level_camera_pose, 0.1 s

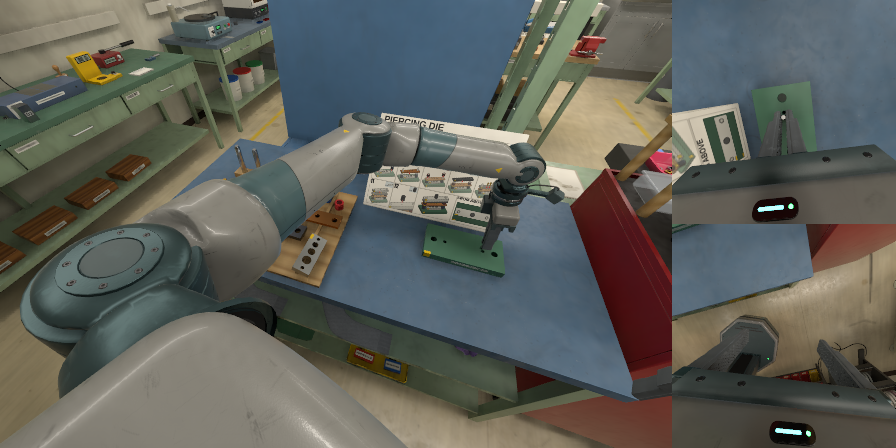R 466 409 17, 0 100 0, 74 0 -67, 128. L 423 579 439, 15 99 -5, -34 0 -94, 9. Base. Head 42 48. Camera 642, 0 75 66, 100 0 0
R616602254500600500574500433128 L606645360515599495466500406009 B500500500 E500500

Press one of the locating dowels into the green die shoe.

L606645360531594489466500406000
